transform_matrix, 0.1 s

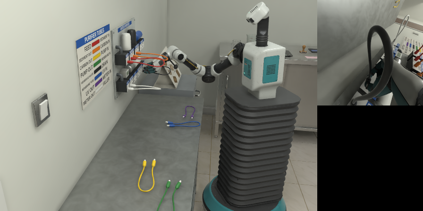R 599 -416 1031, 79 -47 -39, 40 88 -26, 2, tips 15 35 123, 16 59 124, 7 45 63, -10 43 56, -22 42 51. Base. Camera 1003 1583 1668, -22 -89 -40, -97 24 0
matrix: -0.467 0.399 0.789 0.599 -0.048 0.880 -0.473 -0.416 -0.883 -0.259 -0.391 1.031; gripper: 0.002; thumb: 0.015 0.035 0.123; index: 0.016 0.059 0.124; middle: 0.007 0.045 0.063; ring: -0.010 0.043 0.056; little: -0.022 0.042 0.051
base: 0.000 0.000 0.000

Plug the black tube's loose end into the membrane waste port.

matrix: -0.466 0.399 0.789 0.599 -0.048 0.879 -0.474 -0.416 -0.883 -0.259 -0.391 1.032; gripper: 0.000; thumb: 0.020 0.068 0.106; index: 0.023 0.027 0.106; middle: 0.007 0.045 0.064; little: -0.021 0.042 0.051
